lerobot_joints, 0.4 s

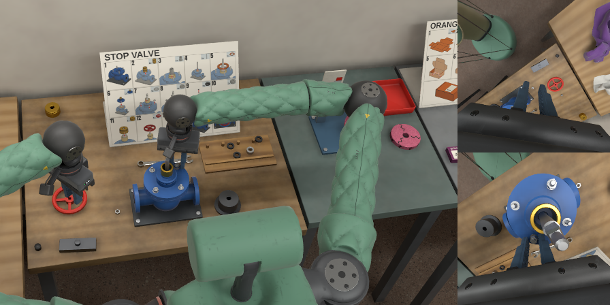R joints 96 34 -92 119 -82 88 -75, 612 -18 927, -6 2 -100, 34 94 0, 20. L joints 143 68 -117 139 -61 91 13, 458 283 1094, 0 0 -100, 81 59 0, 20. Torso joints 550. Base. Camera -459 309 2437, 56 -25 -79, -29 -95 10
{"right_j1.pos": 96.0, "right_j2.pos": 34.5, "right_j3.pos": -91.9, "right_j4.pos": 119.4, "right_j5.pos": -81.7, "right_j6.pos": 87.8, "right_j7.pos": -75.3, "right_grip.pos": 18, "left_j1.pos": 142.6, "left_j2.pos": 67.6, "left_j3.pos": -116.6, "left_j4.pos": 139.4, "left_j5.pos": -60.9, "left_j6.pos": 90.9, "left_j7.pos": 13.3, "left_grip.pos": 18, "t1.pos": 549.6, "forward.pos": 0.0, "left.pos": 0.0, "turn_left.pos": 0.0}

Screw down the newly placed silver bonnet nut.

{"right_j1.pos": 95.7, "right_j2.pos": 33.6, "right_j3.pos": -91.7, "right_j4.pos": 118.9, "right_j5.pos": -81.8, "right_j6.pos": 89.9, "right_j7.pos": -102.9, "right_grip.pos": 8, "left_j1.pos": 142.6, "left_j2.pos": 67.6, "left_j3.pos": -116.6, "left_j4.pos": 139.4, "left_j5.pos": -61.0, "left_j6.pos": 90.9, "left_j7.pos": 13.4, "left_grip.pos": 18, "t1.pos": 550.4, "forward.pos": 0.0, "left.pos": 0.0, "turn_left.pos": 0.0}
